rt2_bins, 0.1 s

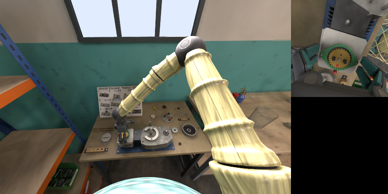R 551 122 902, 0 0 -100, -100 2 0, 110. Camera 137 -7 1574, 79 -6 -61, -7 -100 0

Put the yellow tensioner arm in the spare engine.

0 130 126 138 128 128 128 5
